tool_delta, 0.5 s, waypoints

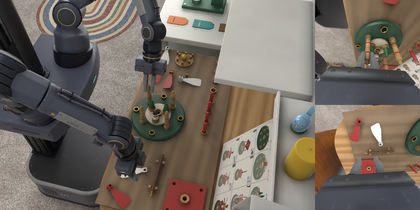R -91 949 437, 13 99 -3, 26 0 97, 37. L -59 985 795, -11 88 -45, 97 -1 -26, 15. Base. Camera 1106, -2 81 59, 100 3 0

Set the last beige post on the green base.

R500500500 L504500509500500500495 B500500500
